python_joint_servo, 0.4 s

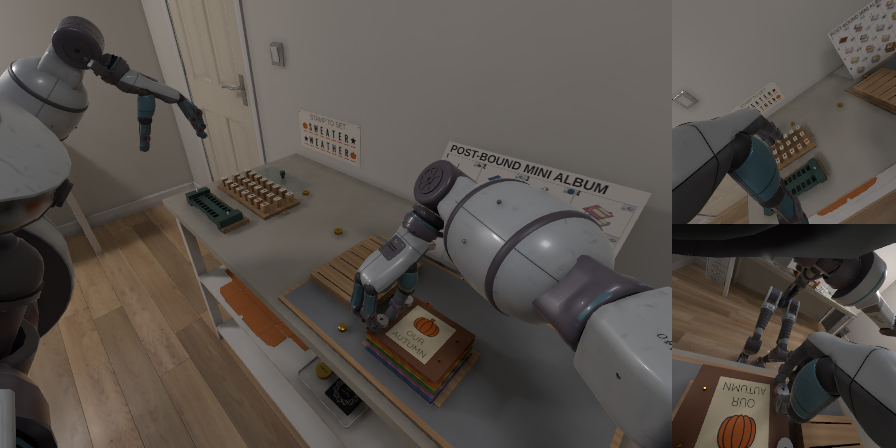R joints 135 40 -98 103 133 -93 -100, 603 -106 873, -3 0 -100, -95 31 2, 14, tips 21 41 153, 34 77 155, 8 73 154. L joints 9 78 72 125 89 -98 23, 491 528 1083, 0 0 -100, -100 0 0, 119, tips 21 14 152, 30 -130 154, 6 -130 154. Torso joints 265. Base. Camera 279 -374 1353, 53 65 -55, 76 -65 -3
right.servo_j([2.349, 0.705, -1.705, 1.799, 2.317, -1.629, -1.740])
right.gripper.move(0.014)
right.move_thumb(0.021, 0.041, 0.153)
right.move_index(0.034, 0.077, 0.155)
right.move_middle(0.008, 0.073, 0.154)
left.servo_j([0.156, 1.353, 1.254, 2.176, 1.559, -1.712, 0.402])
left.gripper.move(0.119)
left.move_thumb(0.021, 0.014, 0.152)
left.move_index(0.030, -0.130, 0.154)
left.move_middle(0.006, -0.130, 0.154)
torso.move(0.265)
base.move(0.000, 0.000, 0.000)

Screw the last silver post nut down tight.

right.servo_j([2.422, 0.946, -1.781, 2.003, 2.221, -1.073, -1.007])
right.gripper.move(0.001)
right.move_thumb(0.024, 0.062, 0.146)
right.move_index(0.032, 0.065, 0.151)
right.move_middle(0.008, 0.065, 0.150)
left.servo_j([0.156, 1.355, 1.255, 2.176, 1.559, -1.714, 0.403])
torso.move(0.264)
